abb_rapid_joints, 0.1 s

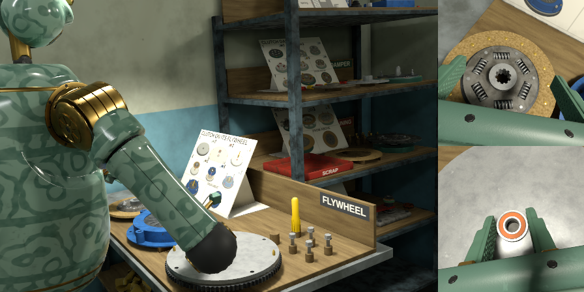R joints 21 40 -60 116 18 -80 -93, 432 -166 79, 70 5 -71, 9 -100 2, 38. L joints 34 61 -48 91 42 -40 -126, 571 426 146, 76 2 -65, 2 -100 0, 110. Torso joints 414. Base. Camera -384 -945 577, 72 67 -19, 67 -74 -7
T_ROB_R: MoveAbsJ [21.3,39.7,-59.6,116.5,17.6,-79.8,-93.4], vmax, fine, tool0;
T_ROB_R: g_MoveTo 38.5;
T_ROB_L: MoveAbsJ [33.7,61.2,-47.8,91.0,41.9,-40.0,-126.3], vmax, fine, tool0;
T_ROB_L: g_MoveTo 110.0;
Set_torso [413.6];
Set_base [0.0,0.0,0.0];

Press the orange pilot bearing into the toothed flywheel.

T_ROB_R: MoveAbsJ [21.5,39.5,-59.8,115.9,18.4,-80.1,-93.8], vmax, fine, tool0;
T_ROB_R: g_MoveTo 28.7;
T_ROB_L: MoveAbsJ [33.8,61.1,-47.8,91.0,42.0,-40.0,-126.3], vmax, fine, tool0;
